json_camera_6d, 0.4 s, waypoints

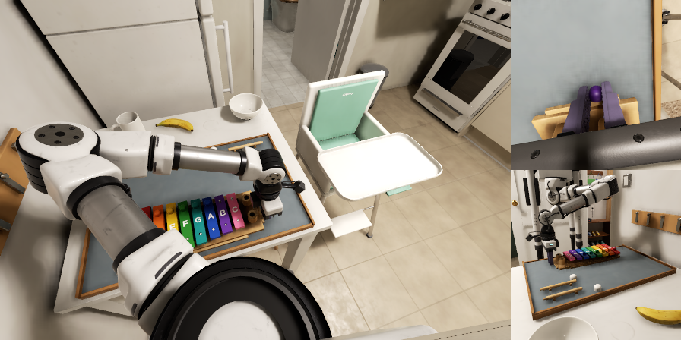R 32 131 679, 0 62 78, 30 75 -59, 16. Base. Camera 646, 0 -62 -79
{"arm": {"position": [0.032, 0.131, 0.679], "rotation": [0.952, -0.238, 0.190, 0.305, 0.748, -0.590], "gripper": 0.016}, "base": [0.000, 0.000, 0.000]}

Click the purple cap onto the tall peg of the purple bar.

{"arm": {"position": [0.029, 0.116, 0.661], "rotation": [0.952, -0.238, 0.191, 0.305, 0.749, -0.588], "gripper": 0.000}, "base": [0.000, 0.000, 0.000]}
